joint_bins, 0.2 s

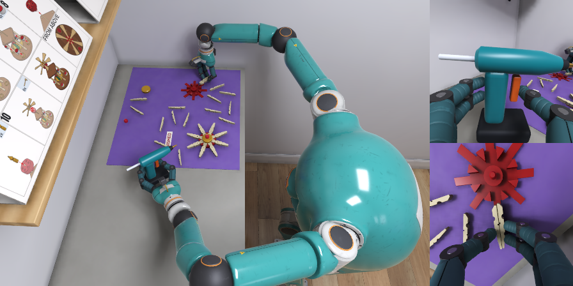R joints 98 87 -72 69 -81 88 -135, 557 -511 27, 0 -1 -100, 78 -63 1, 10, tips 0 -16 146, 12 11 147, -12 11 147. L joints 134 61 -130 111 -53 -42 -109, 630 28 115, 67 -74 -8, -74 -67 -1, 46, tips 0 33 146, 12 -31 147, -12 -31 147. Torso joints 381. Base. Camera 311 537 1067, 11 -56 -82, -98 -19 -1

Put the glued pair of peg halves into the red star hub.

127 126 128 127 128 127 129 0 128 128 128 128 128 128 128 128 128 128 128 128 128 128 128 128 64 128 128 128 128 128 128 128 128 128 128 128 128 128
